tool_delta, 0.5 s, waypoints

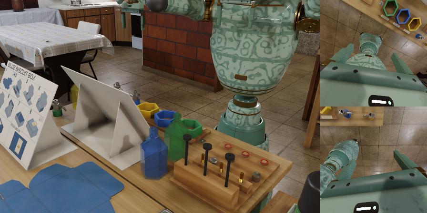R -140 243 1541, 0 100 0, -86 0 52, 110. L 284 163 1124, 0 100 0, -86 0 51, 110. Base. Camera 590, 0 42 91, 100 -1 0

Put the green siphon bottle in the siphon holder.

R500501500500500500500 L500501500500500500500 B555467421
